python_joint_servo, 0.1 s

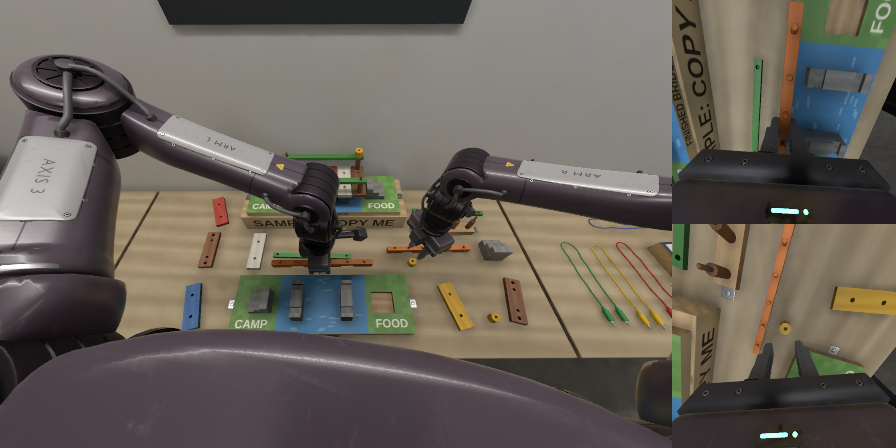R joints 95 42 -113 106 -71 -1 32, 444 -179 95, -1 0 -100, -85 -52 0, 31. L joints 102 26 -115 122 -68 -5 -78, 361 78 117, 7 1 -100, -99 -15 -7, 13. Torso joints 760. Base. Head 8 56. Camera 126 9 659, 55 8 -83, 13 -99 0
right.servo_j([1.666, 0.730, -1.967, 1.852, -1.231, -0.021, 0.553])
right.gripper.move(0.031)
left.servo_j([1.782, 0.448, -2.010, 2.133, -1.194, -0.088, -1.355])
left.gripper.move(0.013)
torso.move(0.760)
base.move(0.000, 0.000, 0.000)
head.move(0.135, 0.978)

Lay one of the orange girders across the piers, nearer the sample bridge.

right.servo_j([1.631, 0.768, -1.962, 1.717, -1.220, -0.010, 0.632])
left.servo_j([1.735, 0.431, -2.011, 2.189, -1.188, -0.107, -1.294])
left.gripper.move(0.000)
